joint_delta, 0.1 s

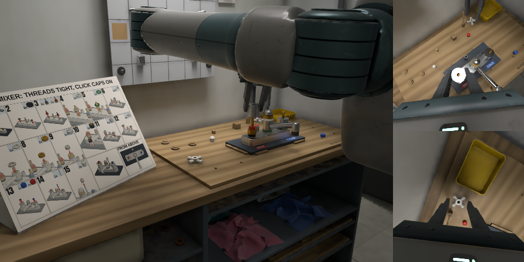R joints 88 23 -94 38 -87 84 -95, 815 -326 56, 0 0 -100, -94 -34 0, 55. L joints 95 13 -93 113 -114 79 -104, 587 -86 153, 42 -21 -88, -45 -89 0, 40. Torso joints 652. Base. Camera -225 639 398, 81 -50 -29, -53 -85 0

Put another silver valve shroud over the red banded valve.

R501501500504500500503500 L500500500500500500500490 B500500500
